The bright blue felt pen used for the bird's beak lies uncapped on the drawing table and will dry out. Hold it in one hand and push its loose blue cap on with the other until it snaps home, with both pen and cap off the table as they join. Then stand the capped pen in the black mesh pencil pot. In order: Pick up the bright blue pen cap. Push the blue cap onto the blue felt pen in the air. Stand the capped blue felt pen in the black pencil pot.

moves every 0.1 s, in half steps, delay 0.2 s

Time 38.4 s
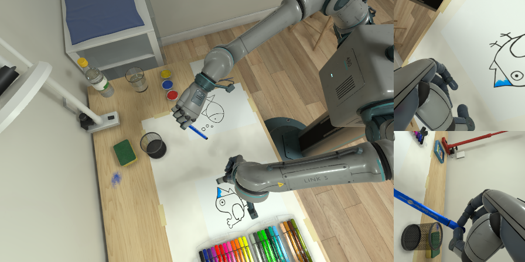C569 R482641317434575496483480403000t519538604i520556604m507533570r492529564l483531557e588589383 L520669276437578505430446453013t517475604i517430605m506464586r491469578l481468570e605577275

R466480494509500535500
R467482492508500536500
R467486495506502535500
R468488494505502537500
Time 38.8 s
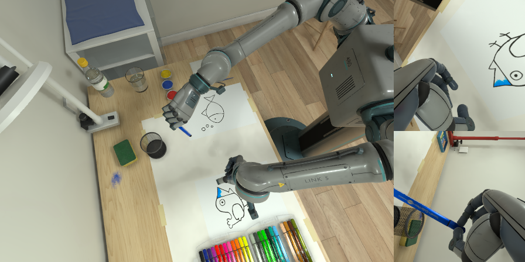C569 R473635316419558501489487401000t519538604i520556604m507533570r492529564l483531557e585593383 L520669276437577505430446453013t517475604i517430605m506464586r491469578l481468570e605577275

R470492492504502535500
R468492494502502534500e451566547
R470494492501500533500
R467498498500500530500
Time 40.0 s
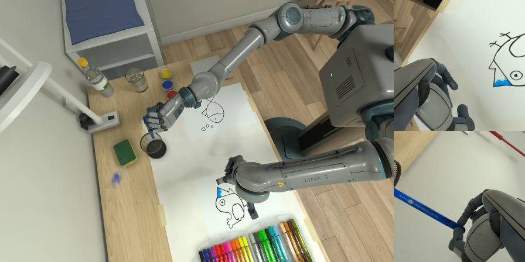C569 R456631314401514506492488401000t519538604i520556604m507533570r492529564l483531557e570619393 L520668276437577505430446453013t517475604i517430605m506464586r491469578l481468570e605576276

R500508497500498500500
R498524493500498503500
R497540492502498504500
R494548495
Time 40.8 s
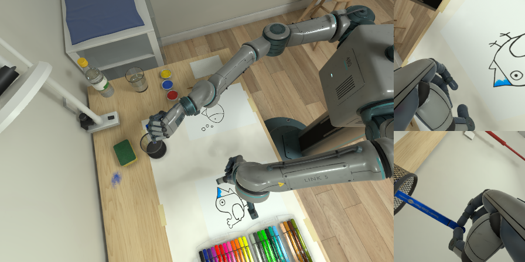C569 R456643312401513505493489401000t519538604i520556604m507533570r492529564l483531557e568638393 L520668277437577505430446453013t517475604i517430605m506464586r491469578l481468570e605576276

R496550499
R497546497
R497538497
R500528497
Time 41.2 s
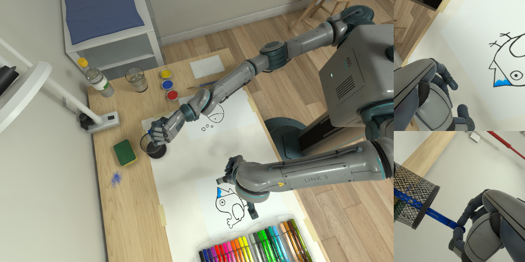C569 R454654311401513505494489401000t519538604i520556604m507533570r492529564l483531557e571652387 L520668277437577505430446453013t517475604i517430605m506464586r491469578l481468570e605576276

R500516497
hold
hold
hold
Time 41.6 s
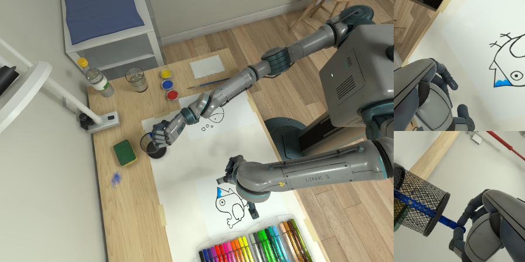C569 R455658311401512505494488401000t518538604i520556604m507533570r492529564l483531557e573655383 L520668277437577505430446453013t517475604i517430605m506464586r491469578l481468570e605576276

Rt502511492i501491495
Rt501500500i501500500r500500499l500500499
Rt500497501i500502500r500500499l500500499
Rt501496500i500504501r499500500l500500501
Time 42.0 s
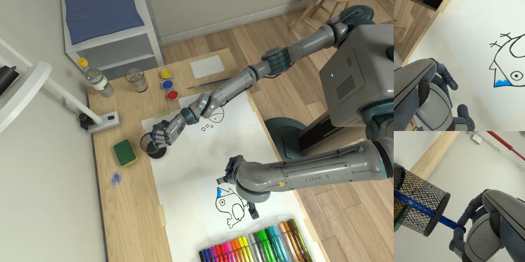C569 R455658311401512505494488401000t518538604i519556605m507533570r492529564l483531557e573655383 L520668277437577505430446453013t517475604i517430605m506464586r491469578l481468570e605576276

Rt500490499i499511501m500500504r500500503l500500502
Rt499490499i498514501m500502509r499501506l500500508
Rt499491500l500500510
Rt499495500m499502509l500501510
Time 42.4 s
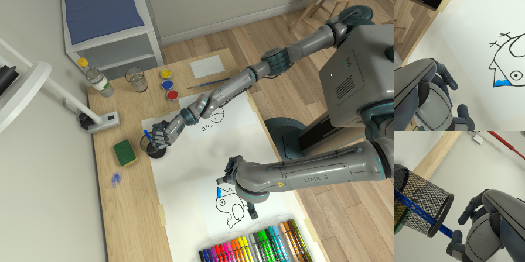C569 R454660311401512505494489401002t518531604i519564606m507533572r492529566l483531557e573655383 L520669276437577505430446453013t517475604i517430605m506464586r491469578l481468570e605576276

Ri499501499m499502508r500500506
Rm499502507r500500505l500502504
R503492503r500501504l500501502
R506478502r500501502l500501502
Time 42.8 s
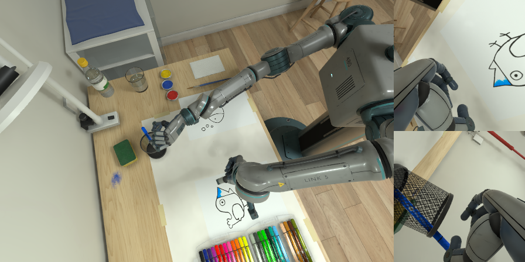C569 R454659311401512505494489401014t517525604i517572605m506535583r492530574l482532567e573655383 L520668276437577505430446453013t517475604i517430605m506464586r491469578l481468570e605576276

R510462504m500500502r500501502
R516444506l501500503
R520430507
R520418510l500500501e485478535
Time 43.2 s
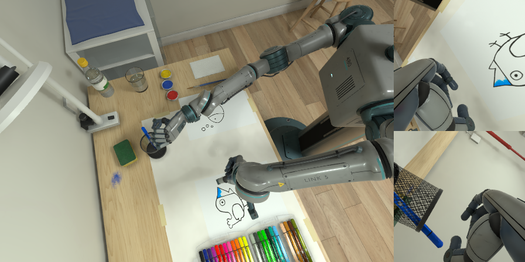C569 R456653311401512505494489401014t517524604i517572605m506536586r492531577l482533569e572656386 L520668276437577505430446453013t517475604i517430605m506464586r491469578l481468570e605576276

R519420512e483464538
R515430510e486464531
R511442509
R508458507
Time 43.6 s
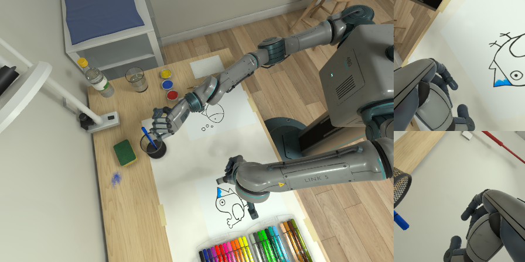C569 R460636314401512505494489401014t517524604i517572605m506536587r492531578l482532570e570652393 L520668277437577505430446453013t517475604i517430605m506464586r491469578l481468570e605576276

R506472505
hold
R500498500
hold
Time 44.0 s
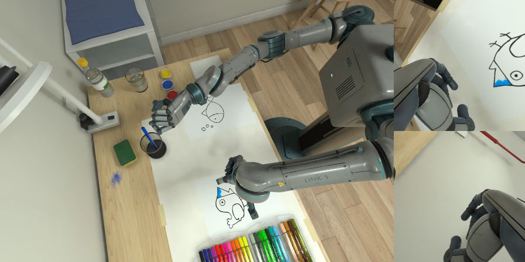C569 R462628315401512505494489401014t517524604i517572605m506536587r492531578l482532570e568648396 L520668277437577505430446453013t517475604i517430605m506464586r491469578l481468570e605576276

hold
hold
hold
hold
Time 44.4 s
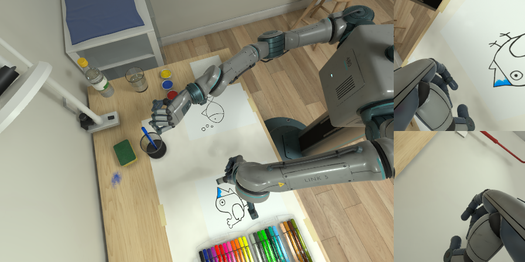C569 R462628315401512505494489401014t517524604i517572605m506536587r492531578l482532570e568647396 L520668276437577505430446453013t517475604i517430605m506464586r491469578l481468570e605576276

hold
hold
hold
hold
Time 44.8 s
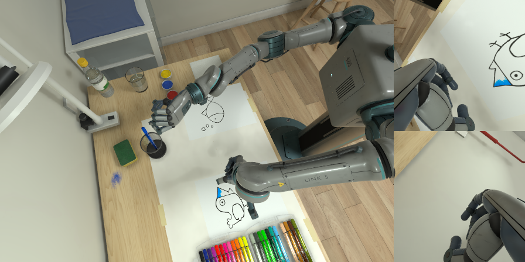C569 R462628315401512505494489401014t517524604i517572605m506536587r492531578l482532570e568647396 L520668276437577505430446453013t517475604i517430605m506464586r491469578l481468570e605576276

done
